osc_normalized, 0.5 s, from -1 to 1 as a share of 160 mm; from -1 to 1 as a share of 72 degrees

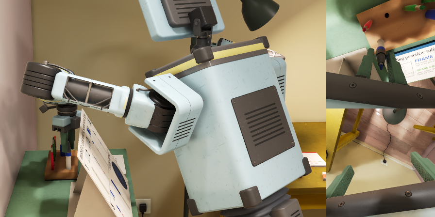R 461 -441 175, -1 0 -100, 0 100 0, 110. L 485 242 110, 0 0 -100, 28 -96 0, 26. Base. Camera -867 1301 762, 63 -72 -29, -75 -66 3

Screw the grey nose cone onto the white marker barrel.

[0.000, 0.000, 0.000, 0.000, 0.000, 0.000, -1.00, -0.001, -0.001, 0.003, 0.003, 0.004, 0.781, 1.00, 0.000, 0.000, 0.000]
